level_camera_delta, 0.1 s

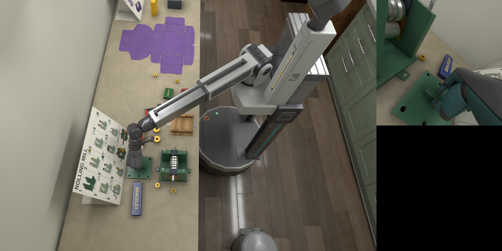R -178 1341 451, 0 100 0, -2 0 -100, 0, tips 15 34 121, 17 58 122, 7 33 71, -8 28 65, -17 31 56. Base. Camera 1370, 6 88 47, 100 -6 0

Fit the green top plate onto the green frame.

R499492499500500500500t505537480i507465482m500500500r500500499l500500501 B500500500
